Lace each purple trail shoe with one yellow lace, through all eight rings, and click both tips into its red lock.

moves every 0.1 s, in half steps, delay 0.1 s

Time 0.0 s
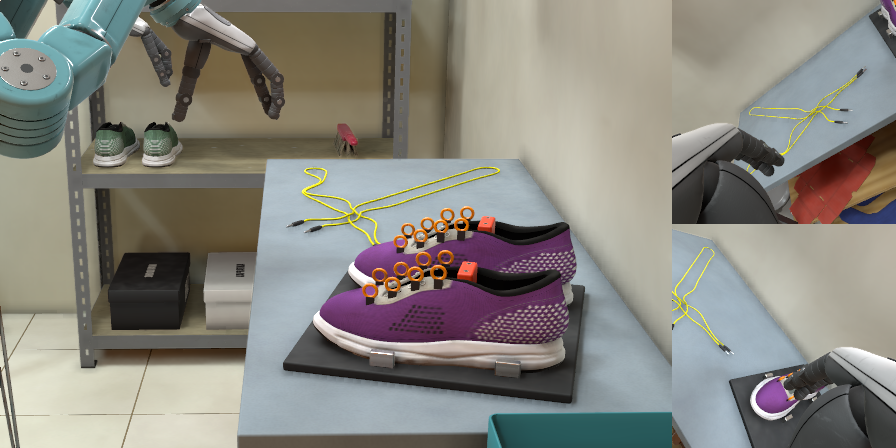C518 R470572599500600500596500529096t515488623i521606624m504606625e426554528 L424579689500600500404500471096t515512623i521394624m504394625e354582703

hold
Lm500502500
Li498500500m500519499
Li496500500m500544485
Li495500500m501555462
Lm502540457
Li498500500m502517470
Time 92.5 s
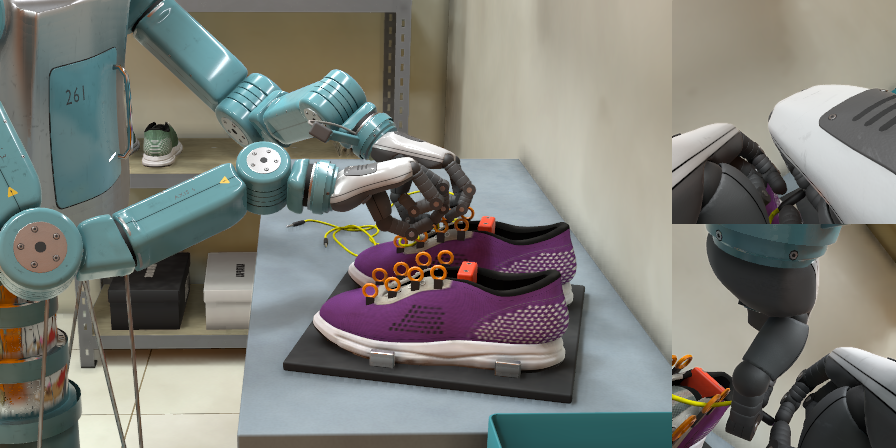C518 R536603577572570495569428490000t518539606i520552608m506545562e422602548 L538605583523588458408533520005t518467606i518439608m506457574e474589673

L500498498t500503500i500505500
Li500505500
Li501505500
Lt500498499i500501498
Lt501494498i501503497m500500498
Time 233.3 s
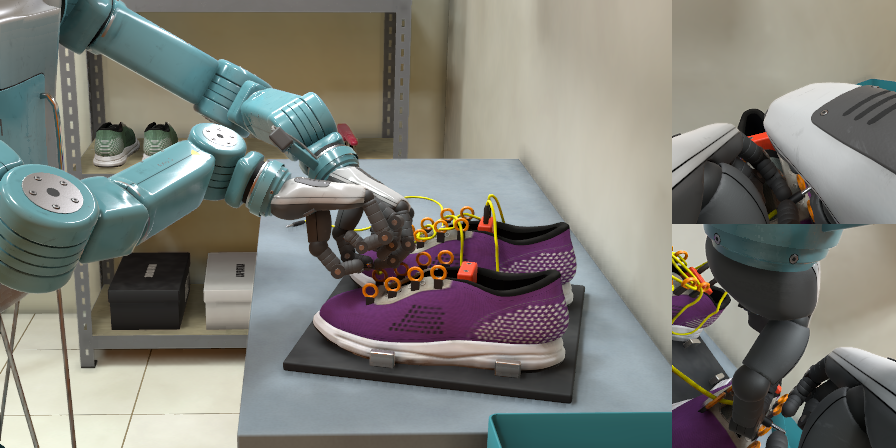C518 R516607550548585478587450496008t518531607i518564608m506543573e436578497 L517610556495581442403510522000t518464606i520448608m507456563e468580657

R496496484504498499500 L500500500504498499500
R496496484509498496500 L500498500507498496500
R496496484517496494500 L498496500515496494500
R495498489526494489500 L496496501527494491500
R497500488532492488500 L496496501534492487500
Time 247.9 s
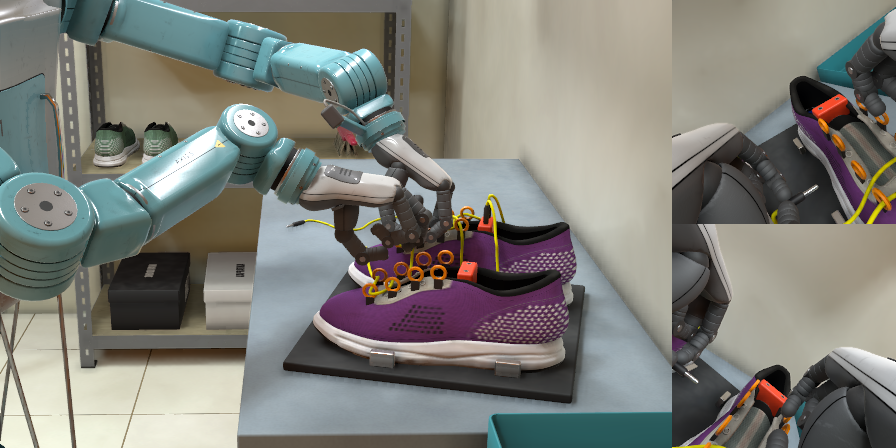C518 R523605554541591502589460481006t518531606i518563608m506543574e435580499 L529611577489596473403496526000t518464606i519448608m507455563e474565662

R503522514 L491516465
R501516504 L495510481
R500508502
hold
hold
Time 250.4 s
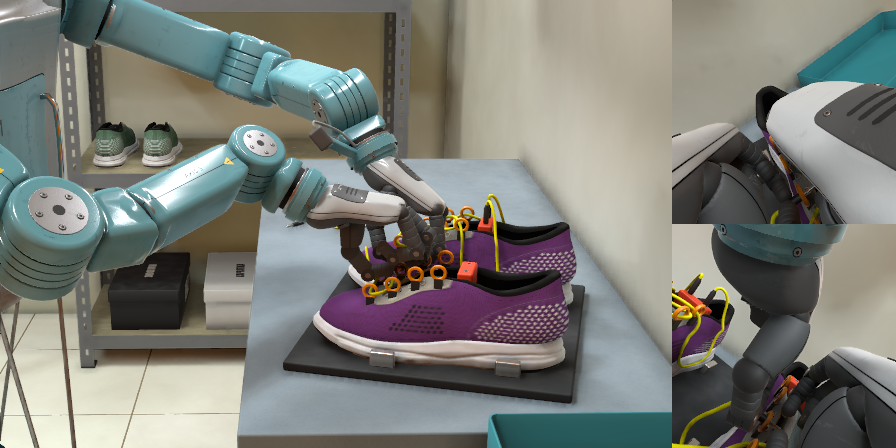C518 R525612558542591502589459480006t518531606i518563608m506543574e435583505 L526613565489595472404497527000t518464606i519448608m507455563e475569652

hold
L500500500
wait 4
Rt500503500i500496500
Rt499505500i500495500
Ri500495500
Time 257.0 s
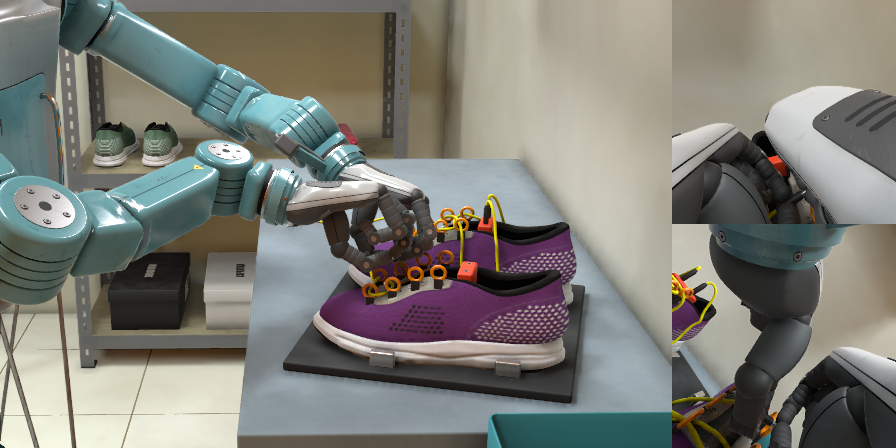C518 R522605549559578478580440502000t518538606i519551608m507544563e434581497 L523608554508579440404523517000t517465606i519446607m506456573e467582655

Lm500500497
Lt501494498i501506497m500500497
Lm500500497
Lm500500497
Lt500494497i501507496m500500497
Rt501505498i501495497 Lt501491496i502509495m500500497
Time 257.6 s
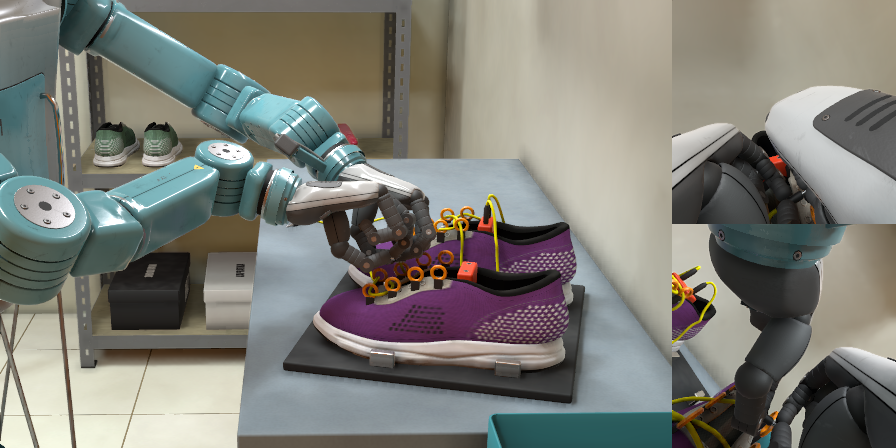C518 R522605549559578478580440502000t518538606i519551608m507544563e434581497 L523608554508579440404523517000t518464606i519447608m506456568e467582655

Rt499500500i500499500 Lt501490495i502510494m500500497
Rt500499500i500501500 Lm500500497
Rt500498500i500502500 Lt501490495i502510493m500499498
Rt500497500i499503500
Rt500497500i499503500
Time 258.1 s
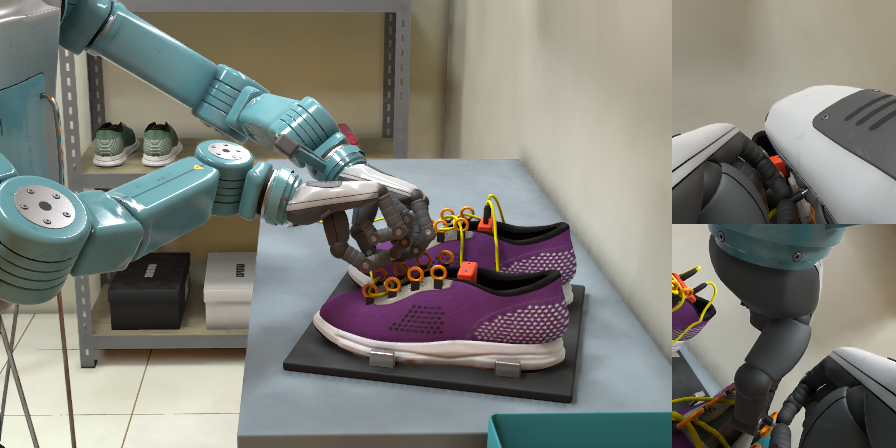C518 R522605549559578478580440502000t518537606i519553608m507544563e434581497 L523608554508580440404523517000t518463606i520447608m506456563e467582655

Rt500492501i499510500m500500502
Rt500494501m500499507
Rt500498500m500499509
hold
Rt500501500m500500504
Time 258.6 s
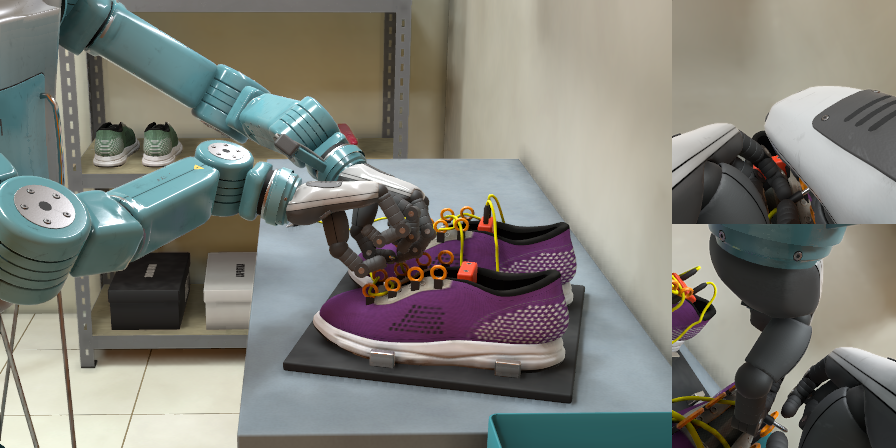C518 R522605549559578478580440502007t517531606i518563608m507543571e434581497 L523607554508579440404523517000t518463606i520447608m506455563e467582655

hold
R499494496
R498486490
R498480484504500499500m500500501e499488480 L502500500502498500500
R498478482508498498500 L502498500506498499500
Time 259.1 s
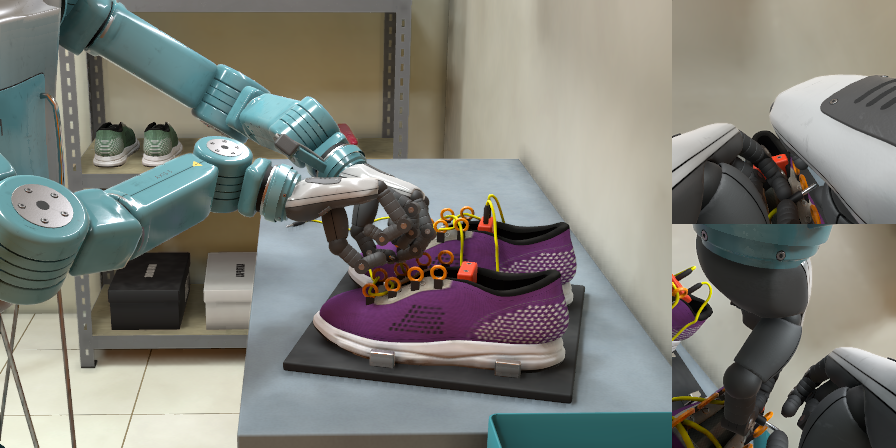C518 R522603548559578478580440502007t517531607i518563608m507543573e433580496 L523608554508580440404523517000t518463606i520447608m506455563e467582655

R501484481515496494500 L504496499515496494500
R504492484525494492500 L506494499527494491500
R509500485532492488500 L508492500533492490500e521474470
R511502487536492487500 L509492502536492489500
R511502487536492487500 L508492500536492487500
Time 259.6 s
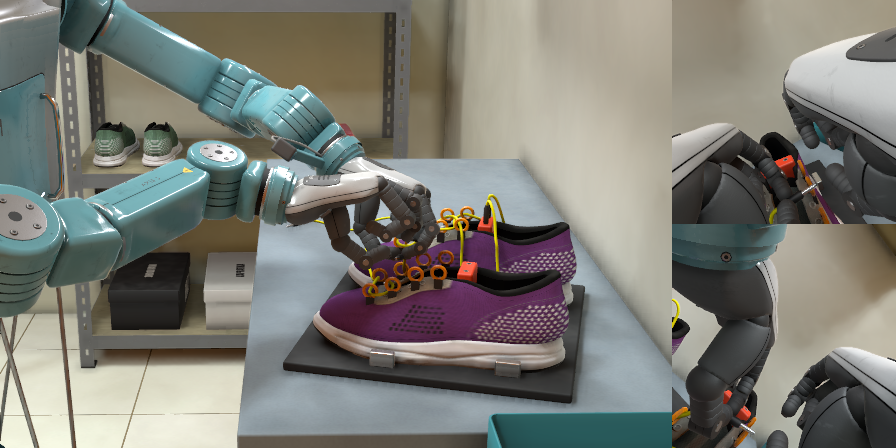C518 R523600544565576496575435493007t517531607i518563608m507543574e429581489 L525607555516589457405526517000t518463606i520447608m506455563e470579650

R509502487536492487500e473516482 L508492500536492487500
R511502487536492487500 L510492500536490489500
R511502487536492487500 L510494500536490489500
R510506489532492488500 L508494500534492489500
R509510494527494491500 L508496500534492489500
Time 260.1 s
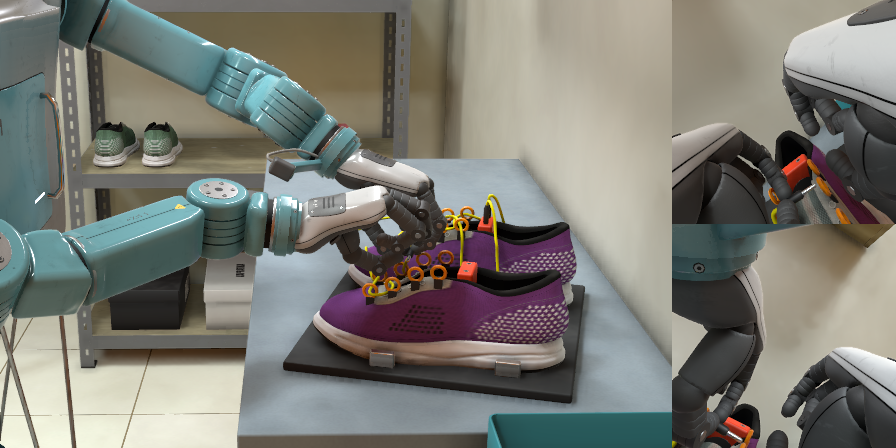C518 R527600542573563526568431475007t517531607i518563608m507543574e421587486 L529605556530595492407531519000t518463606i520447608m506455563e474572637

R506516499517496494500 L506500500527494491500
R503524503 L504506499515496494500
R502524508 L502510500
R502518508 L500506500502500500500
R501512504500500500500 L500504500
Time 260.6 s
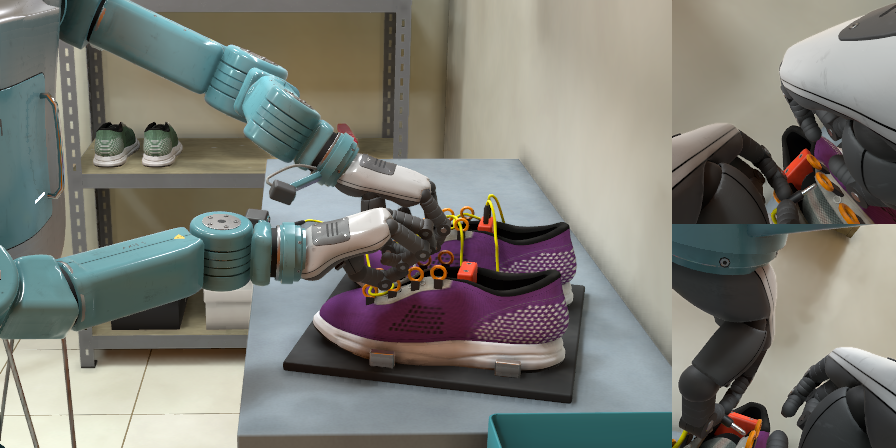C518 R528605543574559532567432471007t517531607i518563608m507543574e419591488 L530606557534594505407532520000t518463606i520447608m506455563e474570631

hold
hold
hold
R500502502495504497500 L500504498496496499500
R499502504490508494500e504504507 L500508494489496497500
R498506509483512496500 L499510488483500498500t502490496i501511492m500499499e498508509
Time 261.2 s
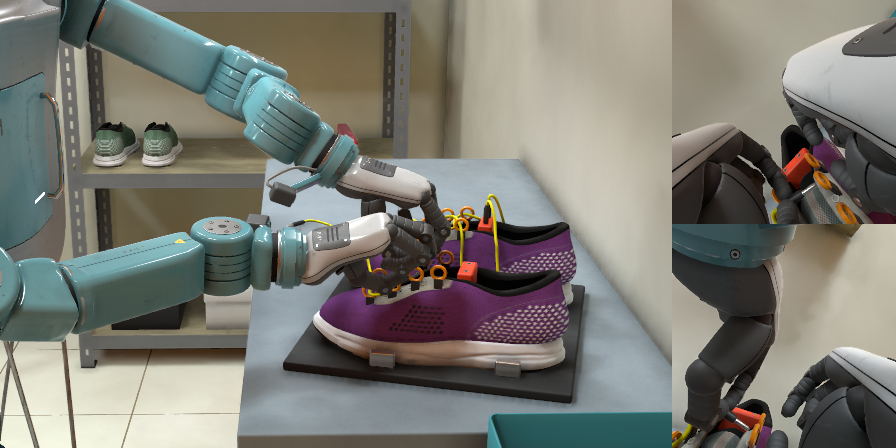C518 R528606543575559531566431471007t517531607i518563608m507543574e419592490 L530606557534594505407533519000t518463606i520447608m506455563e474571631

R500506510477514498500 L501510485478508501500
R500508508475514500500 L500508484476512504500
R500508506476514504500 L500508484479514505500
R501506504481512505500 L501504485483510504500
R501506504486508503500 L500504492488508503500
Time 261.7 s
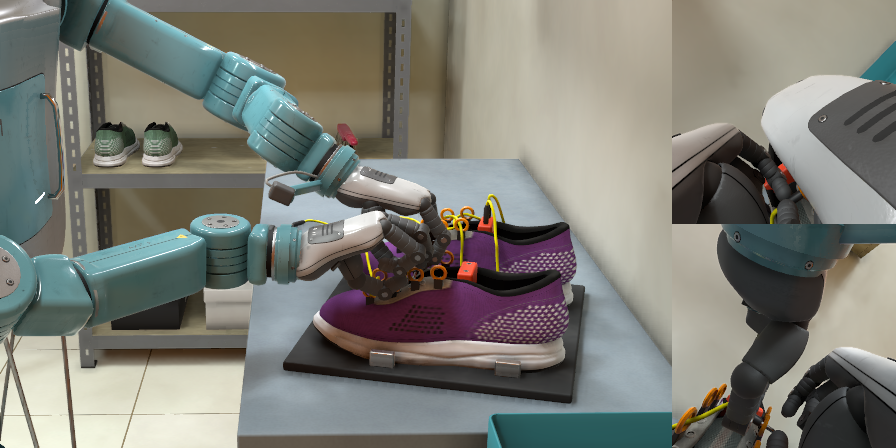C518 R528608544578562511562425477007t517531607i518563608m507543574e421593495 L530609552532594486408534518000t518463606i520447608m506455562e473574635

L499502496492504500500
R500500500498502500500
L500500500500500500500
hold
hold
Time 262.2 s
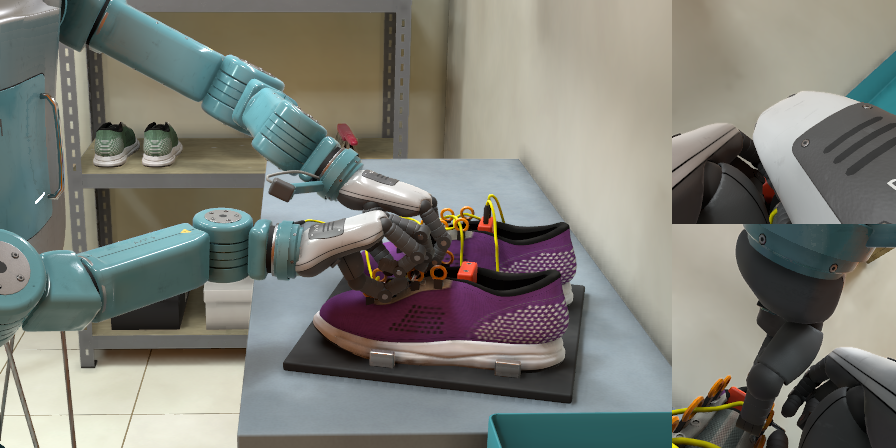C518 R528608544577563504563425479007t517531607i518563608m507543574e422593496 L529609551531593479408535519000t518463606i520447608m506455562e473575637

Rt500505500i500495500
hold
Ri500495500
Ri501495500
Ri501495500
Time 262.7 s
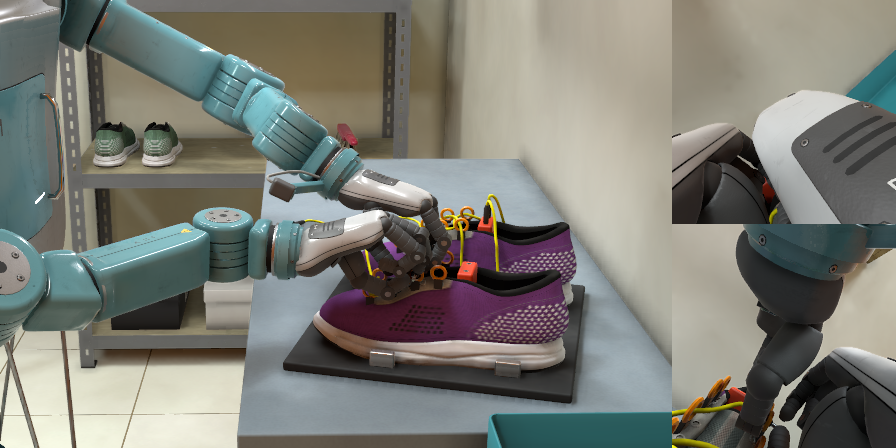C518 R528608544577563504563425479000t517536607i518558608m507543574e422593496 L529609551531593480408535520000t518463606i520447608m506455562e473575637

Rt500501500i501495500
Rt500502500i500495500
Rt500503500
Rt500504500
Rt500500499i500499499
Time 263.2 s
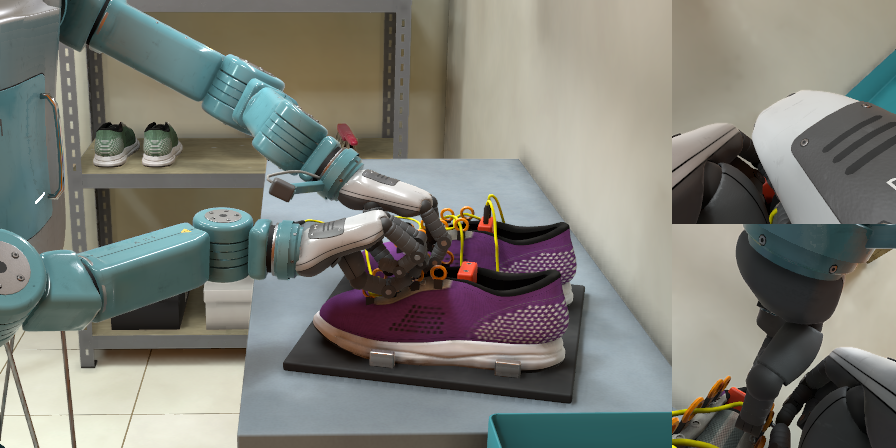C518 R528608544577563504563425479000t517538607i519552609m507543574e422593496 L529609551531593480408535520000t518463606i520447608m506455562e473575637

Rt501503497i501495496m500501499
Rt501507495i502491494m500500497
Rt501510494i502489493m500500497
Rm500500497 Lt502493497i501509494
Rt501511494m500500497 Lt500498499i500503498
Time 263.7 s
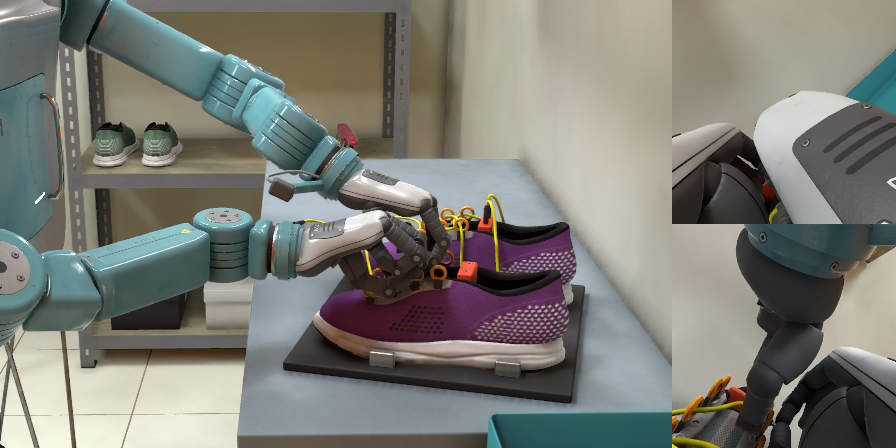C518 R528608544577563504563425479000t518538606i520551608m507543571e422593496 L529609551531593480408535520000t518463606i520447608m506455562e473575637

Rm500500497 Lt500501500i500499500
Rm500500497 Lt500501500i500498500
Lt500502500i500498500
Rm500500497 Lt500503500i500497500
Lt500506501i499493500m500501502
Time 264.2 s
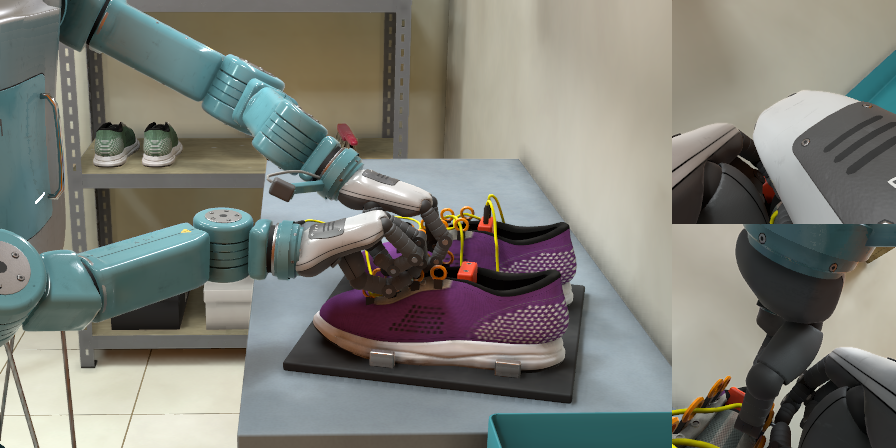C518 R528608544577563504563425479000t518538606i520551608m507543567e422593496 L529609551531593480408535520000t518465606i520445608m506455562e473575637

Rm500500497 Lt500506501i499493500m500502506
Lt500503500i499495500m500502507
Lt500499500i499498500m500501507
Rm500501499 Lt500497500m500500506
hold
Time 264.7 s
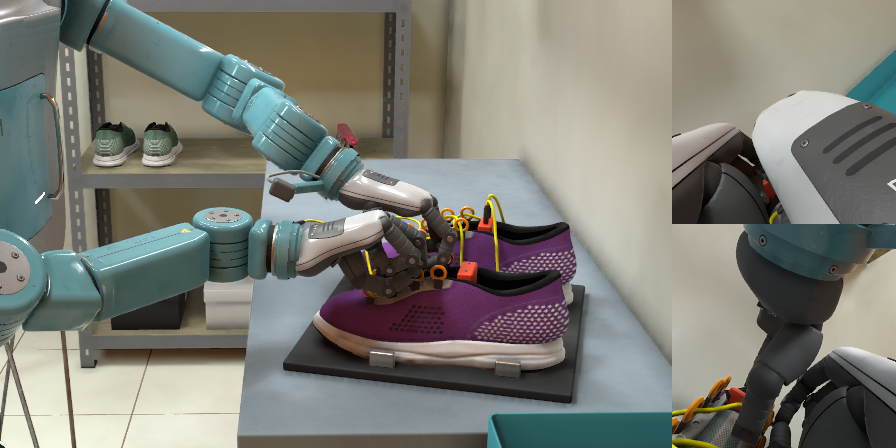C518 R528608544577563504563425479000t518538606i520551608m507544564e422593496 L529609551531593480408535520007t518470607i518438608m506457571e473575637

hold
R500500498 L500498500498500500500m500500501
R499500496499500502500 L500496500496502501500
R500500490496500507500 L500490502492504502500
R498498484494498510500 L501482504490508502500
R495498481494498508500 L501476504486510503500
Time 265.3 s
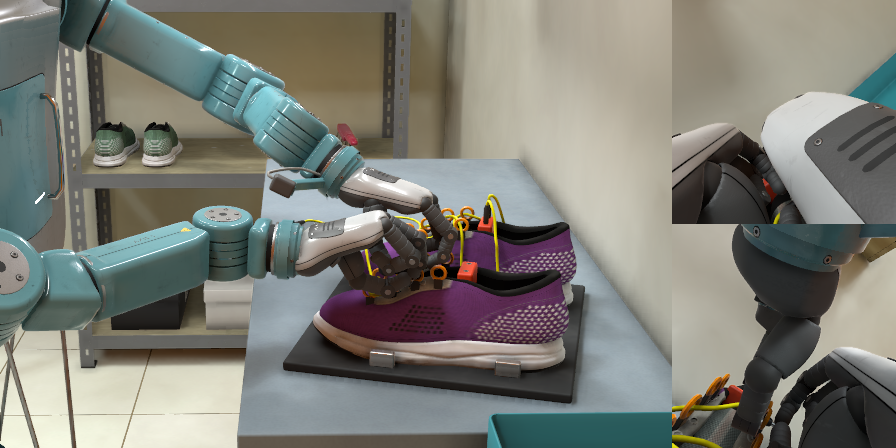C518 R528608543576565503564426480000t518538606i520551608m507544563e423592496 L530608551530593477408534520006t518468607i518438608m506457574e473575638

R495498479495500505500 L501476504486508503500
R495498479495500503500 L499482496486506503500
R495498479494500501500 L497488488490504502500
R495496481496500501500 L497494480492504502500
R495496481496500501500 L496498474492502502500
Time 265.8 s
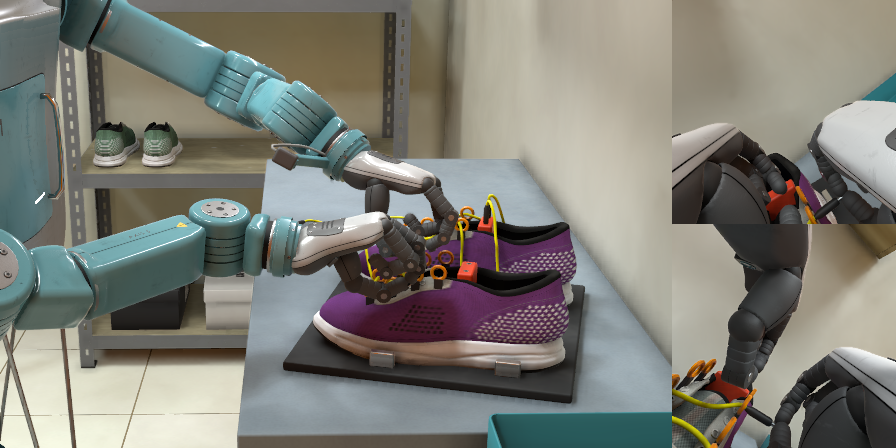C518 R526608538573569500568428485000t518538606i520551608m507544563e421590491 L529603550525590465409534522006t518468607i518438608m506457574e473574643

R496492483494500501500 L493500473492500502500
R497486488494500501500e504486484 L493500473494500501500e500500482
R498482492494500501500 L494502475494500501500e502498483
R499482494494500501500 L494502477e498502484
R499486496494500501500 L495506481496500501500e496506484
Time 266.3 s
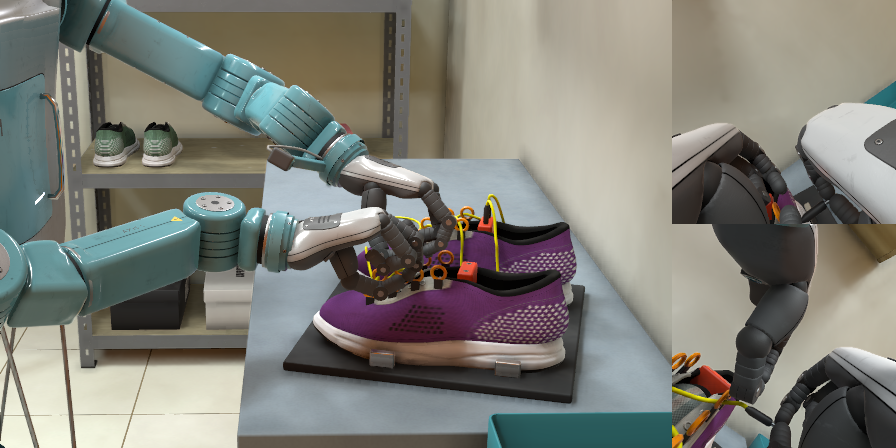C518 R525605534572569497569428488000t518538606i520551608m507544563e421588487 L528603543524588459408534521006t518468607i518438608m506457574e473575638

R499490496 L496510484
L498512492
L499508494
hold
hold
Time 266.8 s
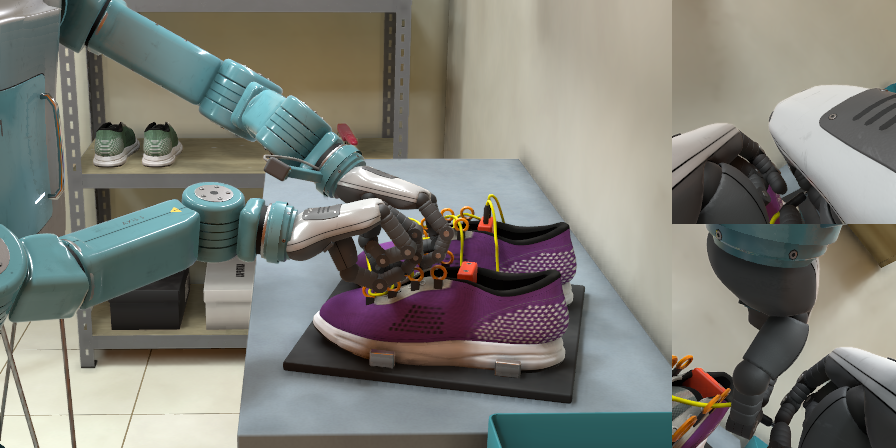C518 R525603533572570495569428490000t518538606i520551608m507544563e422587486 L527605539523588458408534520006t518468607i518438608m506457574e472576635

L500502500
hold
hold
Lt500496500i500505500
hold
Lt500498500i501505500
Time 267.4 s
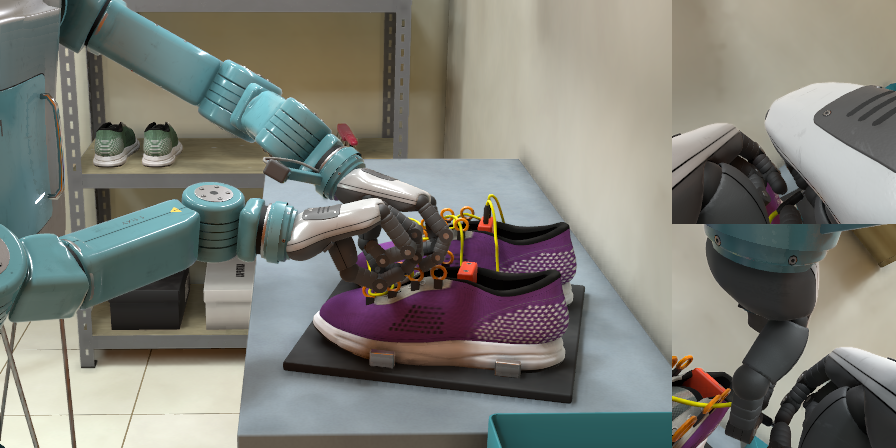C518 R525603533572570495569428490000t518538606i520551608m507544563e422587486 L527605539523588458408534520005t518467607i518439608m506457574e472577635

Lt500502499i501506499
Li501505500
Li500505500
Lt500498499i500501499
Lt501494498i501503497m500500498
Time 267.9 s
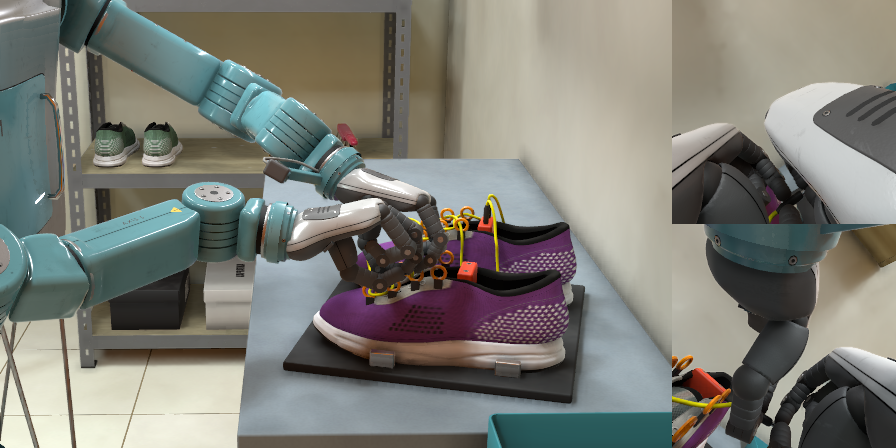C518 R525603533572570495569428490000t518538606i520551608m507544563e422587486 L527605539523588458408534520001t517468606i519447608m506457574e472577635

Lt501492497i501505496m500500497
Lm500500497
Rt502510494 Lt501493497i501506497m500500497
Lm500500497
Lm500500497
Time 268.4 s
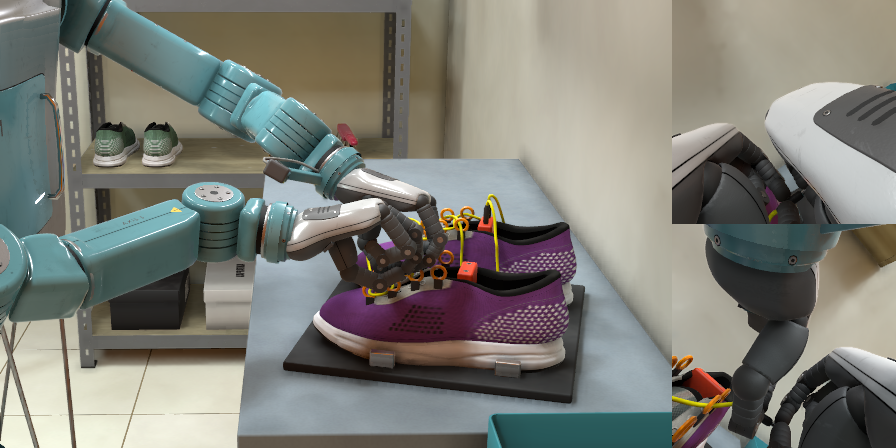C518 R525603533572570495569428490000t518538606i520551608m507544563e422587486 L527605539523588458408534520000t518465606i519448607m506457570e472577635

Lt500493497i501506497m500500497
Lm500500497
Rt502508496i501492495 Lt500492496i501507496m500500497
Rt500503498i500497498 Lt501490495i502509495m500500497
Rt500499500i500501500 Lm500499498
Rt500498500 Lt501489495i502510494
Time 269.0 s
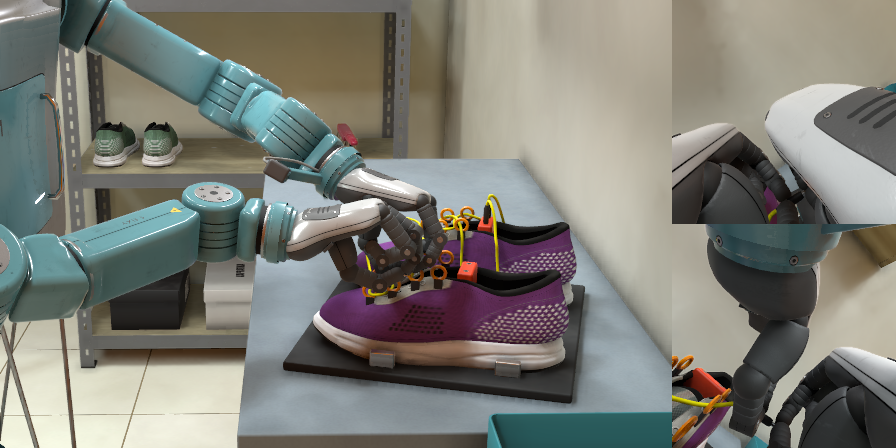C518 R525603533572570495569428490000t518538606i519551608m507544563e422587486 L527605539523588458408534520000t517464606i519448608m507457564e472576635

Rt500498500i500502500 Lm500499499
Rt500497500i500503500
Rt500494500i500508500m500500502
Rt500493500i499510500m500499506
Rt500496500i499507500m500498507
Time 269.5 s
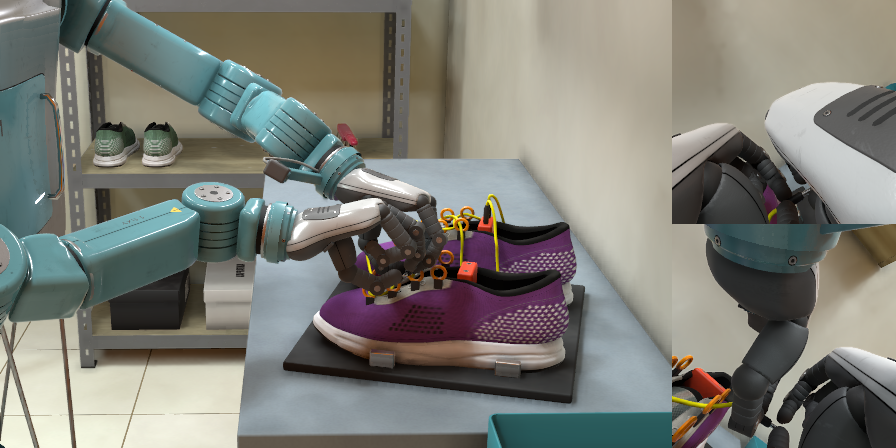C518 R525603533572570495569428490003t518533606i519557608m507544564e422587486 L527605539523588458408534520000t517464606i520448608m507455563e472576635

Rt500499500m500499507
Rt500501500m499500505
hold
R500500498m500501502
R499498494i499500499 L505494505502500501500
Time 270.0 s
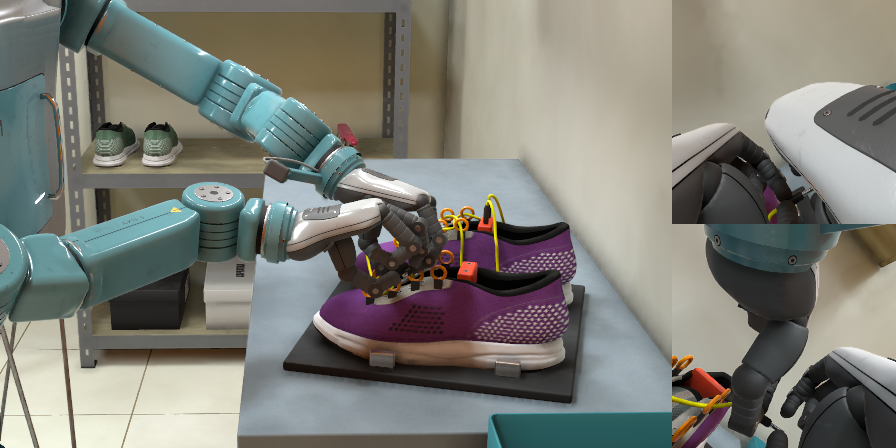C518 R525603533572570495569428490006t518531606i518562608m506543573e422587486 L527605539523588458408534520000t517464606i520448608m507455563e472577635

R497496488 L513488511507500502500
R496494484 L525478527514500507500
R496494484 L535472541520502514500
R498496490 L538474563518502522500
R499498496 L536480578514502530500
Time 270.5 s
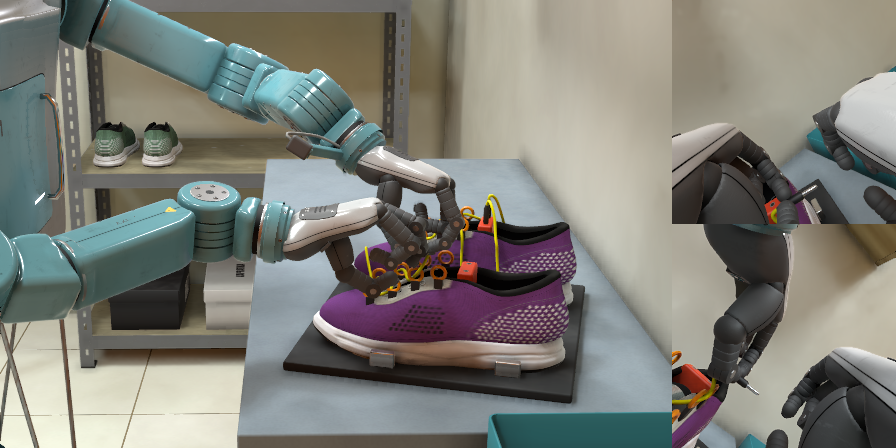C518 R524602530572570495569428490007t518531606i518563607m506544574e420586483 L532601546517593467406525524000t517464606i520448608m507455563e475571636

L534478586509500529500
L534470588504500524500e512460549
L539458589502500518500
L544450588501500512500
L544446586500500510500
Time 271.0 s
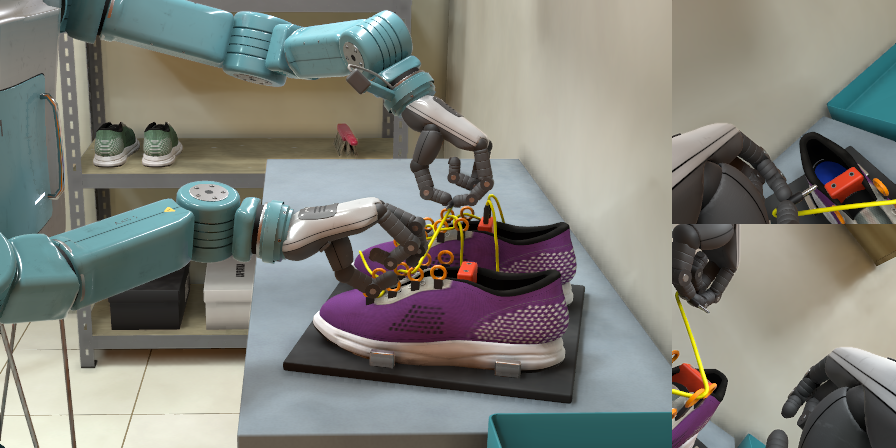C518 R524602530572570495569428490007t518531606i518563607m506544574e420586483 L541593569496596473403504525000t517464606i520448608m507455563e478560647

L544446586500500510500
L544446586502500508500
L544448584502500508500
R503498503501500504500 L535458566502500508500
R508496508502502508500 L520472538500500506500
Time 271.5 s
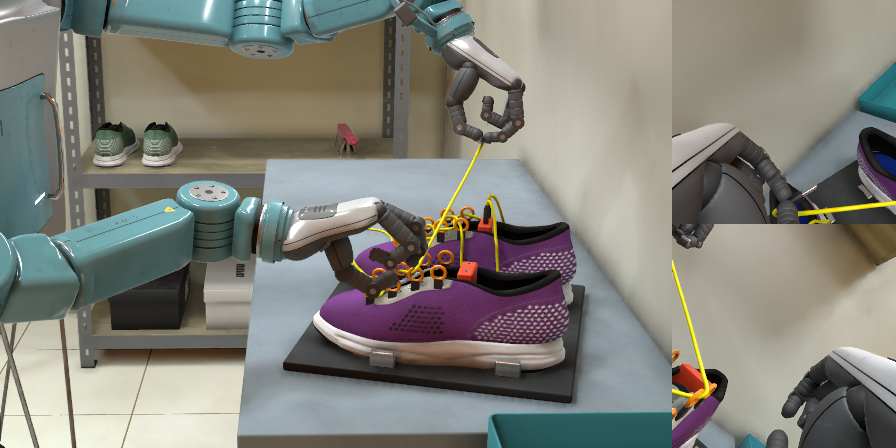C518 R524602530571570495569429490007t518531606i518563607m506544574e420586483 L552579591489596473403496525000t517464606i520448608m507455563e479552654

R517492518504502517500 L495498489501500504500
R525490527507504527500 L475520449
R531486534510504533500 L460538423e501518479
R532486539511504536500 L457548420e499524480
R532486548509502535500 L463566433e497534480
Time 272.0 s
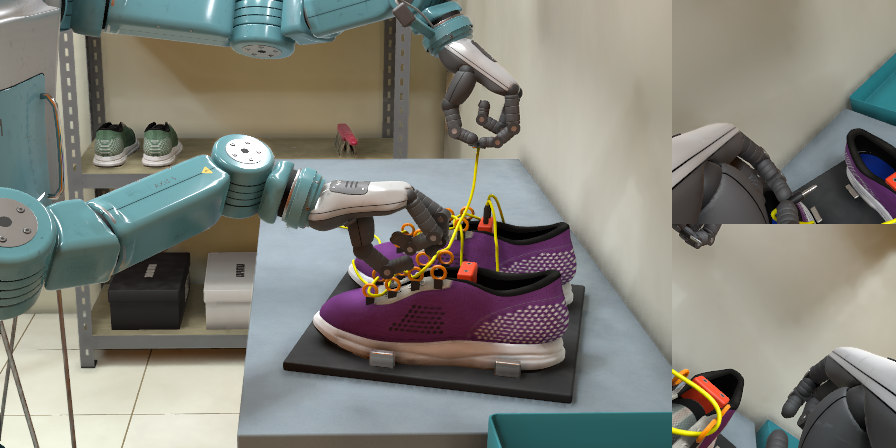C518 R529600536555583499582445484007t518531606i518563607m506544574e429581488 L548582582486596474404493525000t517464606i520448608m507455563e480551652

R532490554507502529500 L470582448t503489495e494542483
R527500559505502519500 L478592462
R521510561502502510500 L481592472498502500500
R514518546e517494545 L485576475
R509524527 L490552476
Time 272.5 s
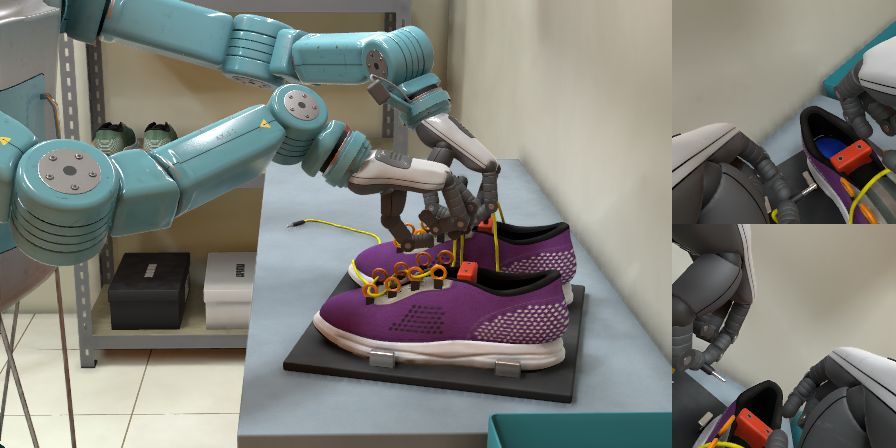C518 R536600551538592502591463480007t518531606i518563607m506544574e441574504 L541604571486595474404493526000t518463606i520448608m507455563e478561647

R502520510502500500500 L493526479
R499516504 L495512487
R500506502 L499504494
hold
hold
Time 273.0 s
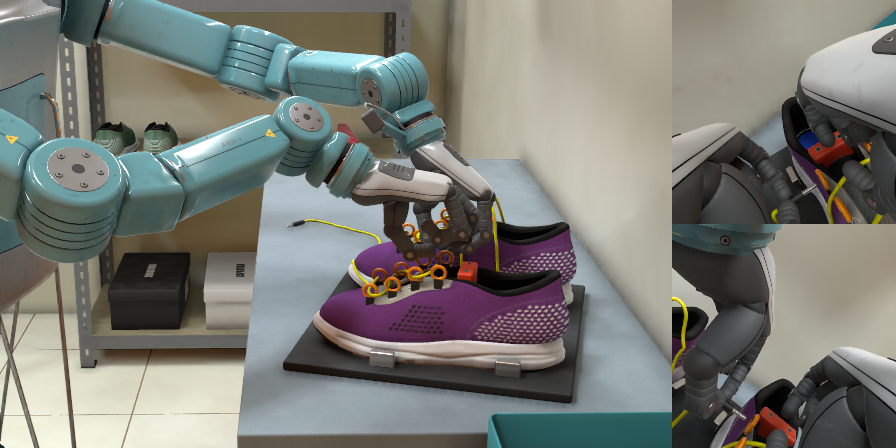C518 R536604553538592503591463479007t518531606i518563607m506544574e441574507 L540609567486595474404493526000t518463606i520448608m507455563e477565644

hold
hold
hold
hold
hold
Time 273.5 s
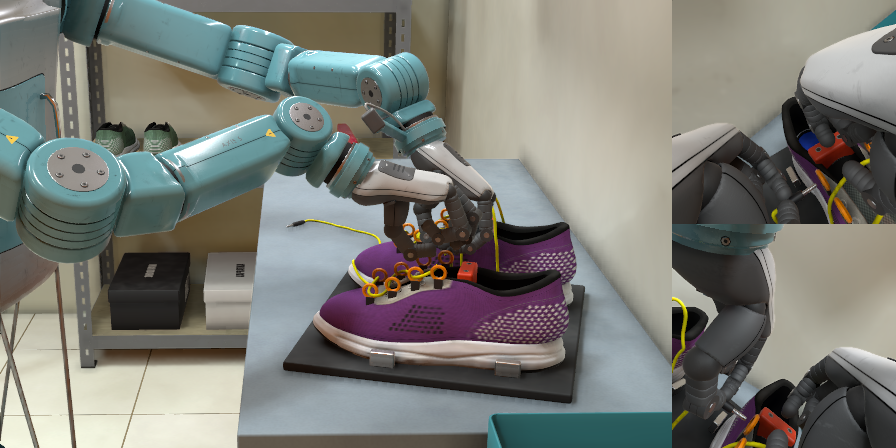C518 R536604553539592503590463479007t518531606i518563607m506544574e441574507 L540609567486595474404493526000t518463606i520448608m507455563e477565644

R500504502 L499500496502496500500
R501506504 L498502490502494500500
R502508508 L496502484502496500500
R502510508 L496500483
R502510508 L495498481
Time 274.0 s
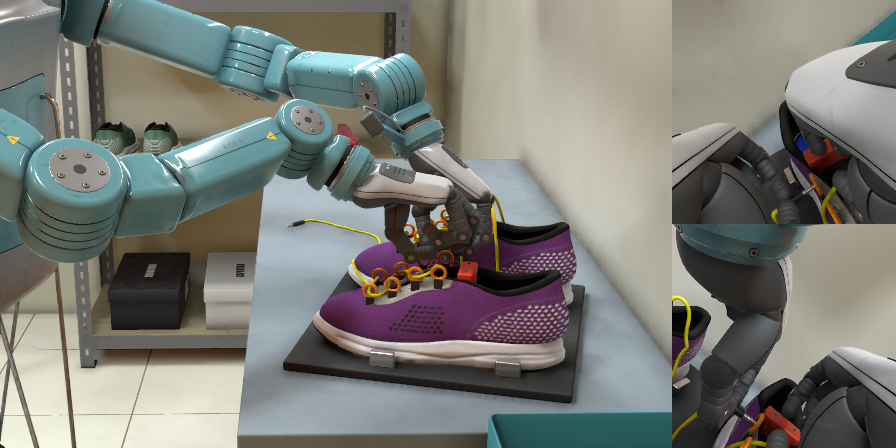C518 R537605554539592503590463479007t518531606i518563607m506544574e441574508 L539609565487596474403493523000t518463606i520448608m507455563e477565642

R501510506500500498500 L495498481
R500508502 L497498486
R500506502500500498500 L498500490
hold
L500500498
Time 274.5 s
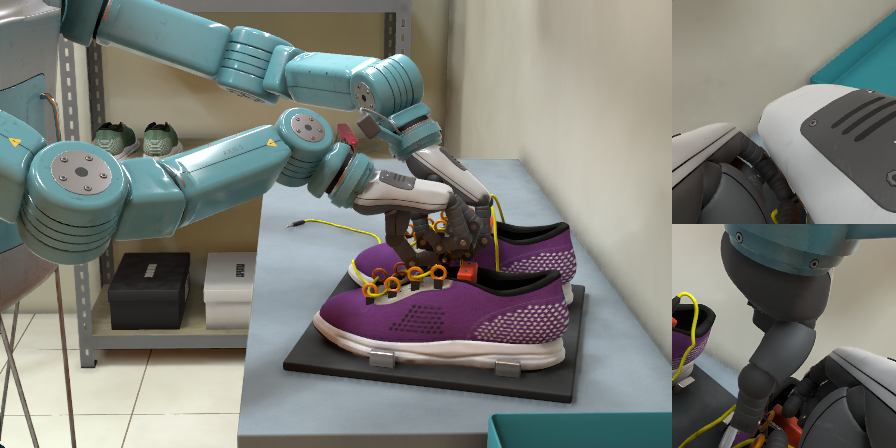C518 R537607555540592502590462480007t518531606i518563607m506544574e441575510 L538609561487596474403493523000t518463606i520448608m507455563e477565639

hold
hold
R498502499t500505500i501495500
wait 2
Ri500495500
Rt500501500
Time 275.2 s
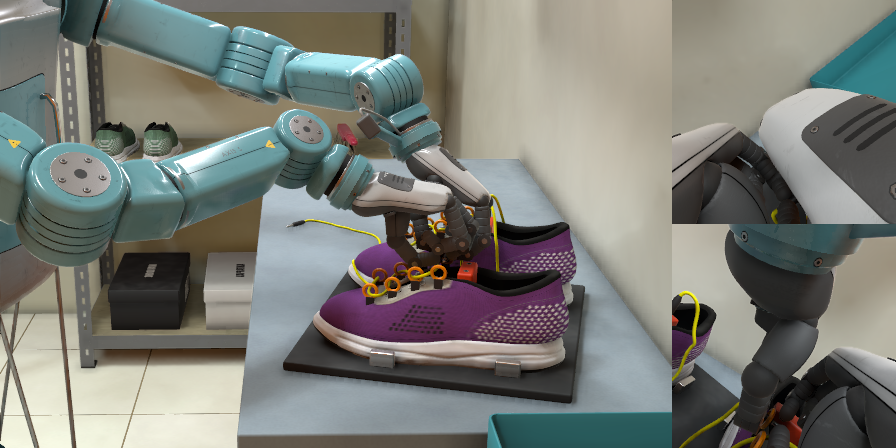C518 R537608555540592502590461480000t518536606i519558607m506544574e441576509 L538609561487596474403493523000t518463606i520448608m507455563e477565639

Rt500501500i500495500
Rt500502500i501495500
Rt500503500i501495500
Rt500504500i500500499
Rt500499500i500499499
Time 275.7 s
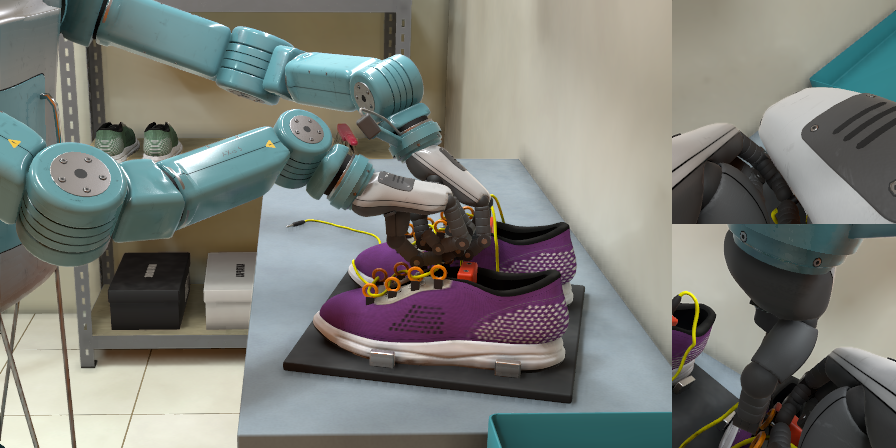C518 R537608555540592502590461480000t518538607i519552609m507544574e441576509 L538609561487596474403493523000t518463606i520448608m507455563e477565639

Rt500504498i501495497m500500499
Rt501507495i502490495m500500497
Rt501511494i502488493
Rm500500497
Rm500500497 L500500500500498500500
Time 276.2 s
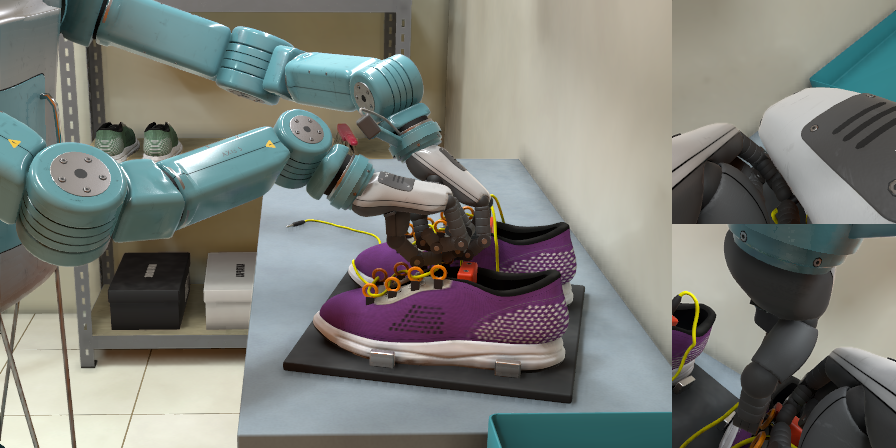C518 R537608555540592502590461480000t518539607i519551609m507544571e441576509 L538609561487596474403493523000t518463606i520448608m507455563e477565639

Rt501511493m500500497
Rm500500497
hold
Rm500500497 Lt501495497i501505497
Lt500501500i500501500
Rm500500497 Li500499500
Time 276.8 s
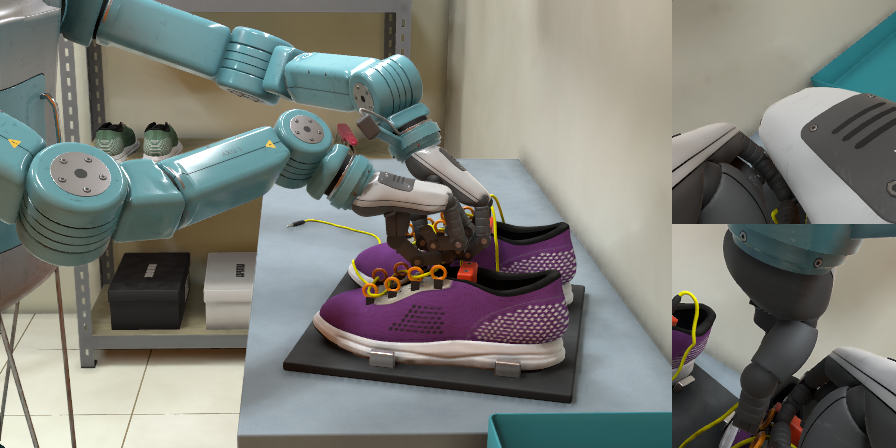C518 R537608555540592502590461479000t518539607i519551609m507544567e441576509 L538609561487596474403493523000t518464606i520448608m507455563e477565639

Lt500501500i499498500
Lt500502500i499497500
Rm500501499 Lt500503500i500497500
Lt500507501i499492500m500501504
Lt500504500i499493499m500502507
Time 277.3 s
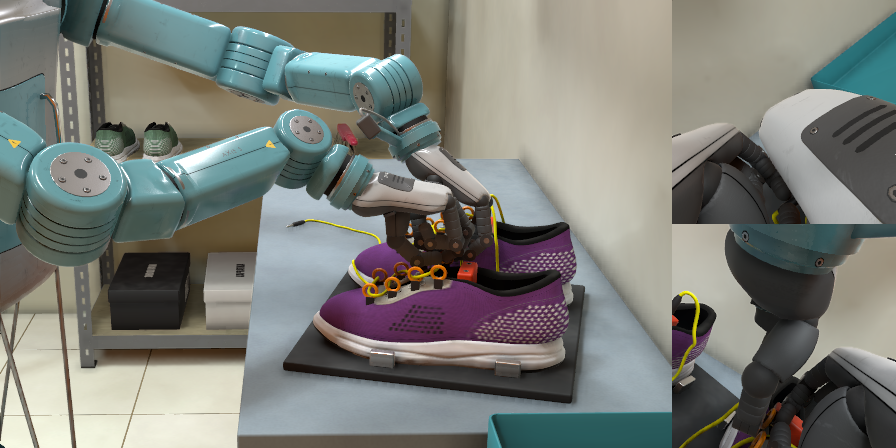C518 R537608555540592502590461480000t518539607i519551609m507544563e441576509 L538609561487596474403493523002t518467607i519445609m507455563e477565639

Lt500501499m500501508
Lt500497499m500500506
Lm500499504
hold
R500500498498500500500 L500498500499500502500m500500502
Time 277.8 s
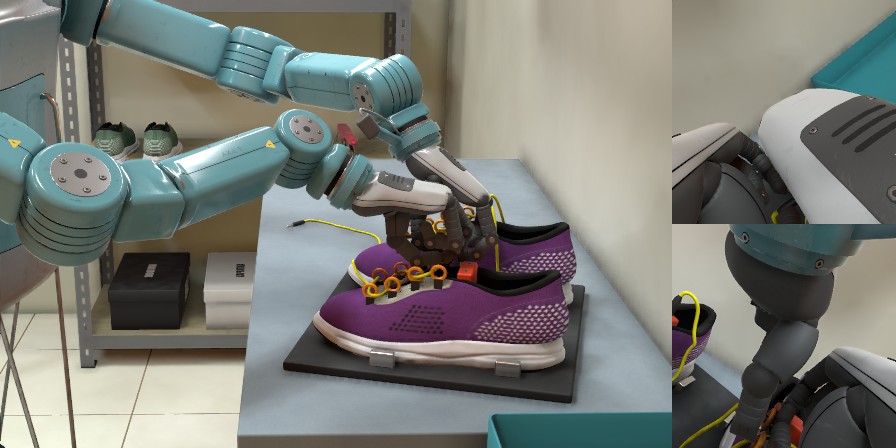C518 R537608555540592502590461480000t518539607i519551609m507545563e441576509 L538609561487596474403493523006t518469606i518438608m507457572e477565639

R499498496494500501500 L500496502497502503500
R498496492487500505500 L501490504491502504500
R497492488480500509500 L501486506483502506500
R499490486476500512500 L503482503477504508500
R499486486475502516500 L502482501476504510500
